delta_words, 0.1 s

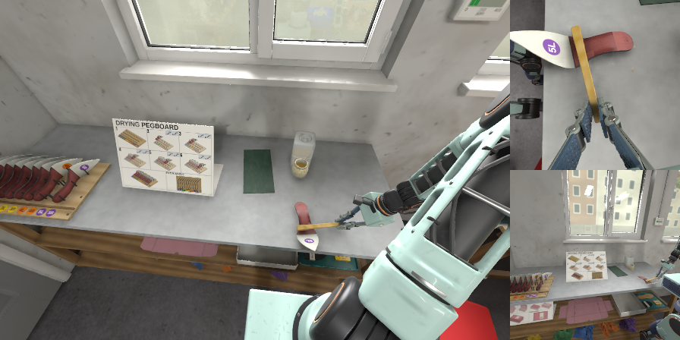R 326 718 364, -37 92 15, -7 -19 98, 13. Base. Head 6 49. Camera 761, 0 75 66, 100 0 0

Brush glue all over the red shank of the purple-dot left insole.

R left 6 down 2 near 1 close 4 B500500500 E499500
